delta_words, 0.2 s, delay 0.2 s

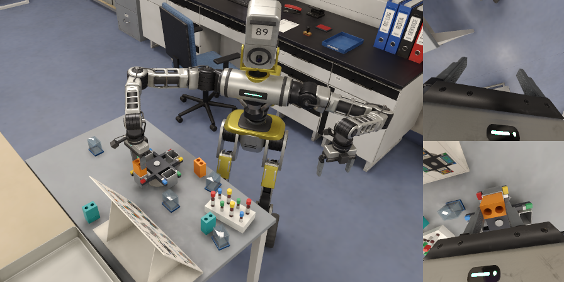R -276 1059 1124, 0 100 0, -68 0 73, 48. L 493 1028 1058, 0 100 0, 98 0 20, 110. Base. Camera 1202, 1 64 77, 100 -2 0

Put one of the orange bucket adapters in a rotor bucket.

R down 40 close 6 L right 0 B500500500
